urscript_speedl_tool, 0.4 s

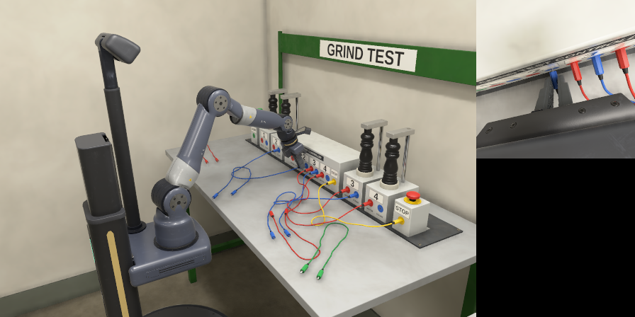R 235 670 1588, 38 91 18, 42 0 -91, 11. Base. Camera 1581, -2 37 93, 100 5 0

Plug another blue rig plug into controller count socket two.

speedl(in_tool([0.025, 0.000, 0.009, 0.00, 0.00, 0.00]), a=5)
rq_move(255)
set_base([-0.001, 0.000, 0.001])
